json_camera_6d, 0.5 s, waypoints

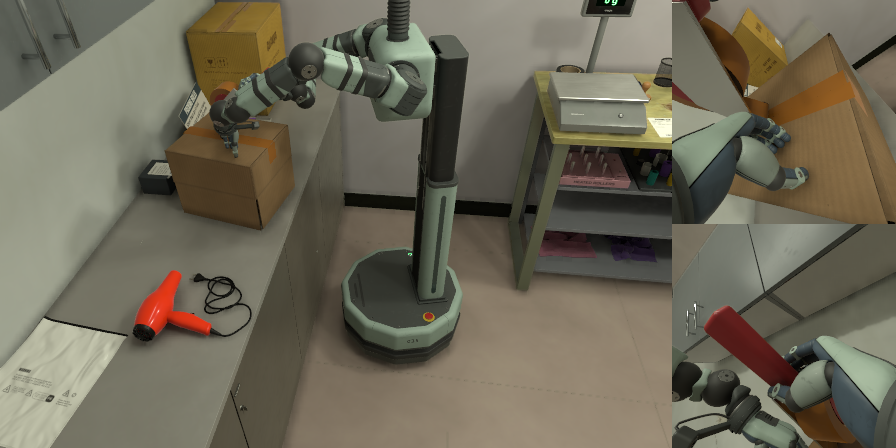R -258 -394 1520, -36 62 -70, -76 -63 -16, 15, tips 7 24 103, 18 51 105, 3 53 105, -11 55 101. L -312 -230 1584, 4 76 65, 23 62 -75, 40, tips 12 -13 104, 17 -65 105, 4 -67 105, -10 -66 102. Base. Camera 1895, -4 -76 -64
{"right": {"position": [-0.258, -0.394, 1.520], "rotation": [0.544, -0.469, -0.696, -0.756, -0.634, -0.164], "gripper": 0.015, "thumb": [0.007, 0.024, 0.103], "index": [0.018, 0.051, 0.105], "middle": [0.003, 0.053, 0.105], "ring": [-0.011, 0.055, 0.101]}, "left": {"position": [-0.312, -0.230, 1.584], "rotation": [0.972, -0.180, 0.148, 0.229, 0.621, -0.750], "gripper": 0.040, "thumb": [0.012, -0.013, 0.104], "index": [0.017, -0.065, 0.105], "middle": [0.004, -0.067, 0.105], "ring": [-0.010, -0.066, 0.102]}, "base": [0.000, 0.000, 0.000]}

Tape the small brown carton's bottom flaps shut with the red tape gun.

{"right": {"position": [-0.284, -0.434, 1.511], "rotation": [0.635, -0.384, -0.671, -0.681, -0.687, -0.252], "gripper": 0.000, "thumb": [0.026, 0.071, 0.070], "index": [0.017, 0.026, 0.092], "middle": [0.004, 0.034, 0.095], "ring": [-0.011, 0.048, 0.099]}, "left": {"position": [-0.310, -0.222, 1.588], "rotation": [0.971, -0.190, 0.142, 0.231, 0.619, -0.751], "gripper": 0.045, "thumb": [0.013, -0.009, 0.105], "index": [0.018, -0.066, 0.105], "middle": [0.004, -0.068, 0.106], "ring": [-0.010, -0.067, 0.102]}, "base": [0.000, 0.000, 0.000]}
